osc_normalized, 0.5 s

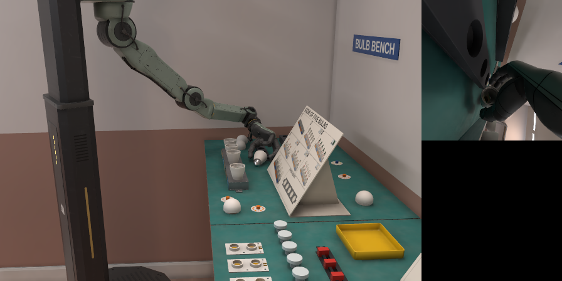R 612 -182 29, -72 -51 -48, 58 -82 0, 71, tips 20 11 149, 31 102 150, 8 101 150, -13 49 80. Base. Camera -460 -1529 593, 50 82 -28, 85 -53 -2

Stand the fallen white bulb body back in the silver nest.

[0.000, 0.000, 0.000, 0.000, 0.000, 0.000, 0.42, 0.001, 0.095, 0.000, -0.001, -0.113, 0.000, 0.000, -0.105, 0.000, 0.000, 0.000, 0.000, 0.000, 0.000, 0.000]
